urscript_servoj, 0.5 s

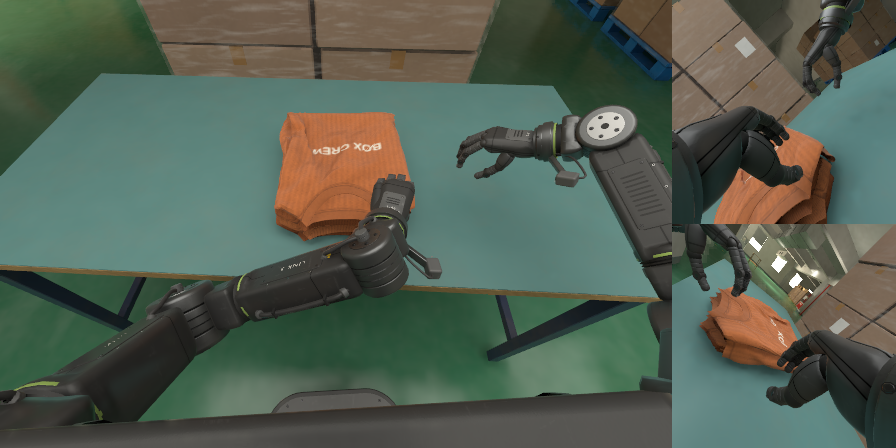R joints 28 53 -14 89 101 -69 -52, 539 -301 131, 18 30 -94, 49 80 35, 30, tips 13 18 105, 18 60 106, 3 60 105, -11 61 102, -23 63 92. L joints 38 5 -71 115 -19 -81 57, 450 -139 132, 50 -20 -84, -79 30 -54, 38, tips 13 -14 104, 18 -65 105, 4 -65 106, -10 -66 102, -23 -67 92. Torso joints 692. Base. Head -3 55. Camera 125 -6 551, 57 -3 -82, -5 -100 0
servoj([0.4907, 0.9276, -0.2416, 1.5602, 1.7550, -1.1999, -0.9116]) # right
rq_move(161) # right
set_thumb([0.013, 0.018, 0.105]) # right
set_index([0.018, 0.060, 0.106]) # right
set_middle([0.003, 0.060, 0.105]) # right
set_ring([-0.011, 0.061, 0.102]) # right
set_little([-0.023, 0.063, 0.092]) # right
servoj([0.6601, 0.0787, -1.2435, 2.0123, -0.3301, -1.4191, 0.9918]) # left
rq_move(134) # left
set_thumb([0.013, -0.014, 0.104]) # left
set_index([0.018, -0.065, 0.105]) # left
set_middle([0.004, -0.065, 0.106]) # left
set_ring([-0.010, -0.066, 0.102]) # left
set_little([-0.023, -0.067, 0.092]) # left
set_torso([0.692])
set_base([0.000, 0.000, 0.0000])
set_head([-0.0523, 0.9613])

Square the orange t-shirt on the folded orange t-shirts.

servoj([0.4916, 0.9261, -0.2430, 1.5596, 1.7536, -1.1990, -0.9115]) # right
set_little([-0.023, 0.062, 0.092]) # right
servoj([0.5670, -0.0611, -1.3189, 1.7744, -0.5941, -1.4061, 1.1362]) # left
rq_move(133) # left
set_middle([0.004, -0.064, 0.105]) # left
set_base([0.000, 0.000, 0.0001])
set_head([-0.0520, 0.9595])
